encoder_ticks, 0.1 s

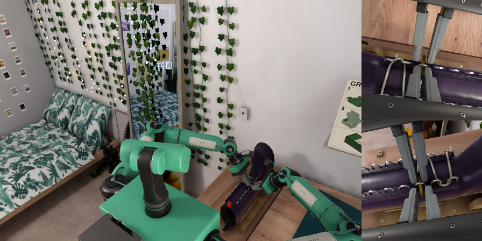R joints 79 37 -92 90 -62 47 -54, 636 -42 901, 1 74 -67, 100 -1 0, 13. L joints 92 26 -104 87 -68 51 -39, 636 -6 907, -1 -52 -85, -100 1 0, 6. Torso joints 605. Base. Camera -308 -469 1903, 63 58 -51, 63 -77 -10
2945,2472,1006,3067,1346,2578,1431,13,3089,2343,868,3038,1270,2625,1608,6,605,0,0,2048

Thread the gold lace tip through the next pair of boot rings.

2945,2472,1007,3066,1347,2578,1430,0,3089,2343,869,3038,1271,2624,1608,0,605,0,0,2048
